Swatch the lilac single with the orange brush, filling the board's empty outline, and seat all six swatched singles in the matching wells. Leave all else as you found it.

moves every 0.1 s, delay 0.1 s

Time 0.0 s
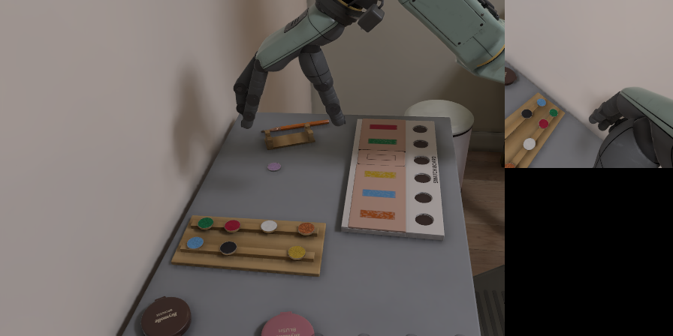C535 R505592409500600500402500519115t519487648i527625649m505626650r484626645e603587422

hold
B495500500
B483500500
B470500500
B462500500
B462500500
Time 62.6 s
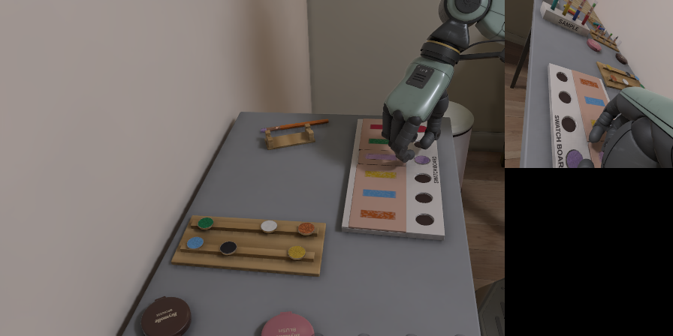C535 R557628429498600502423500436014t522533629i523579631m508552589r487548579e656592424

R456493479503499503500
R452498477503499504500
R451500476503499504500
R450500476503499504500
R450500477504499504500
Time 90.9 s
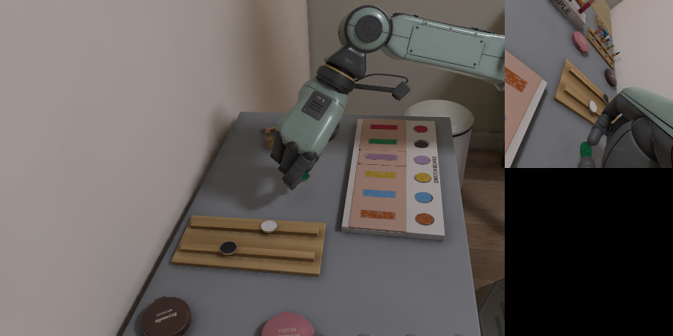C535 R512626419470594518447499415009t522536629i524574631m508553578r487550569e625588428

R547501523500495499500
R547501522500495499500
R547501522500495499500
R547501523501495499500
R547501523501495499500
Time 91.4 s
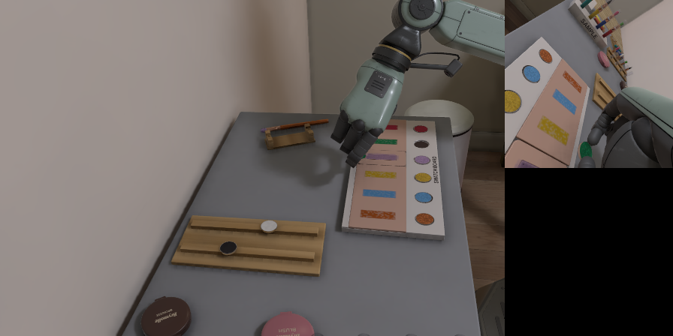C535 R540626432468594515456499410009t522536629i524574631m508553578r487550569e645592427

R547501523500495499500
R546502523500495499500
R544503521501495498500
R537504517501496498500
R525506512500498499500
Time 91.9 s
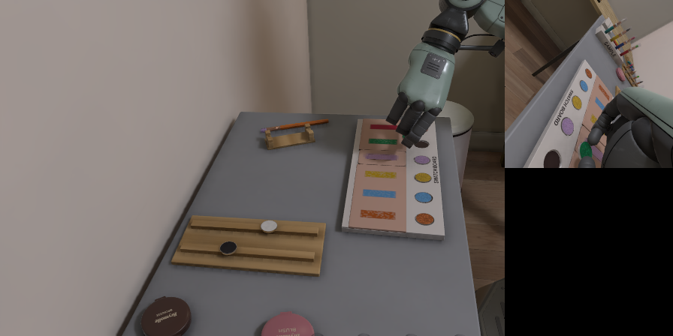C535 R563627442467594512464499407009t522536629i524574631m508553577r487550569e658592421

R514506508500499499500
hold
R501501501
hold
hold
R500506501
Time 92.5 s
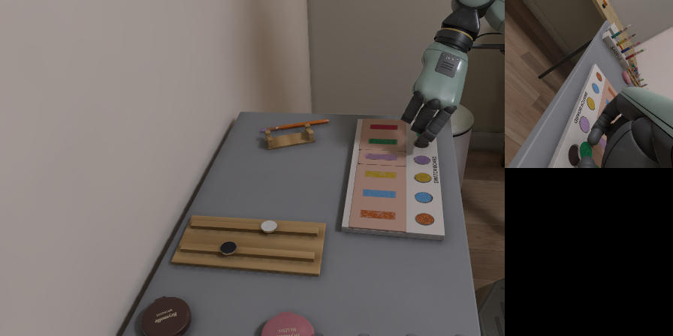C535 R566629443468594512465500406009t522536629i524574631m508553578r487550569e660592420

R499513502
R500512501
R500506500
R500502500
hold
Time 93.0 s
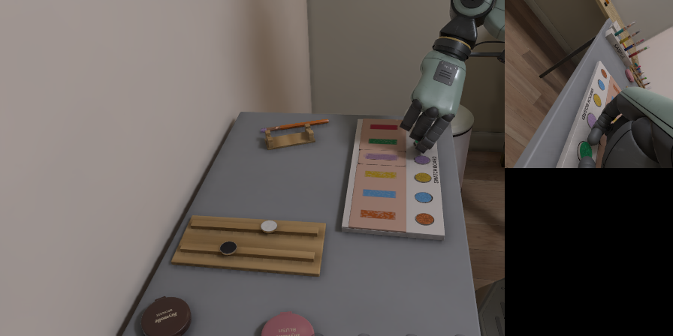C535 R565633444468594512465500406009t522536629i524574631m508553578r487550569e660592420

hold
Rt500502499i500498499
Rt501500500i500499500
Rt500499500i500501500
hold
Rt500498500i500502500
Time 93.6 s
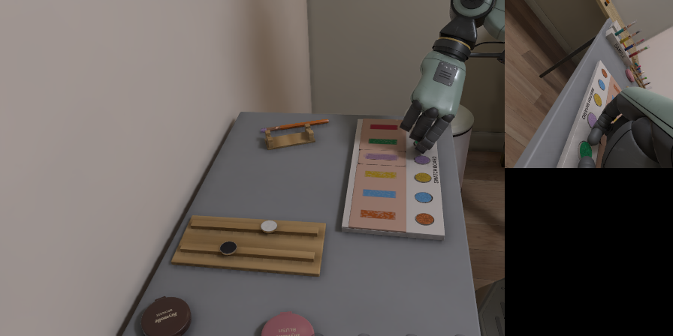C535 R565633444468594512465500406010t523535629i524575631m508553577r487550569e660592420

Rt500497500i500505500m500499505r500499504
Rt500498500m500500507r500499507
Rm500500507r500499507
R500498500i499501500m500500507r500499506
R500493500
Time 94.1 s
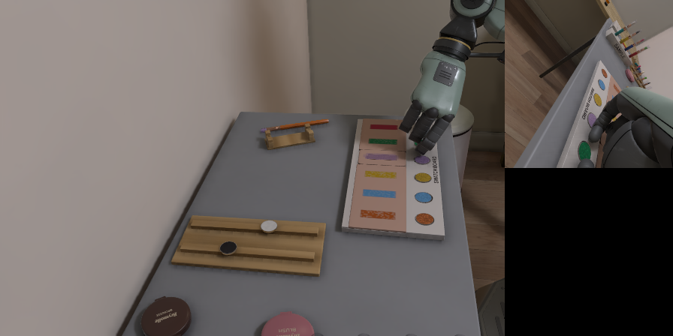C535 R565633444468594512465500406014t523533629i524580631m508553585r487549576e660592420

R500483500t500501500
R500470500m499500502r500500501
R500463500
R500464500
R500475500
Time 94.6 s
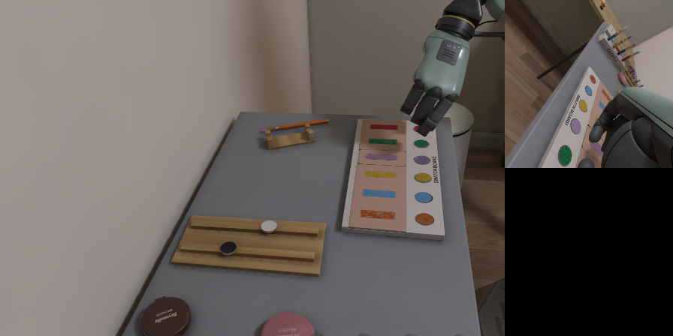C535 R566617444468594512465500406013t522533629i523580631m508552590r487548579e657592422

R499489500
hold
R500500500
hold
hold
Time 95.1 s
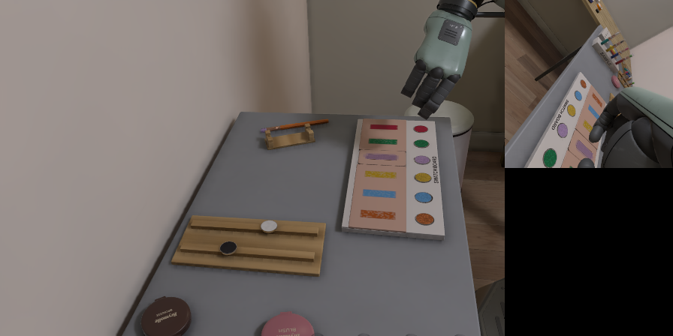C535 R565614444468594512465500406013t522533629i523580631m507552590r487548579e656592423

hold
hold
hold
hold
hold
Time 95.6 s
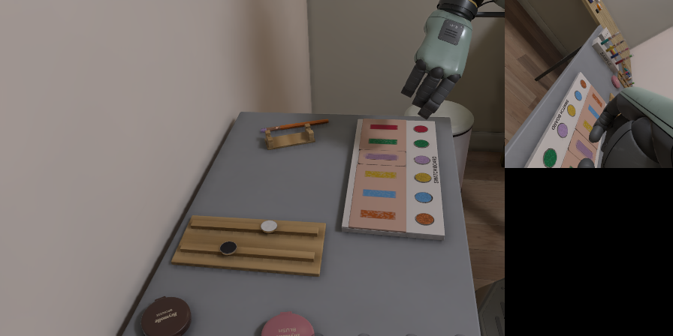C535 R565614444468594512465500406013t522533629i523580631m507552590r487548579e656592423

done
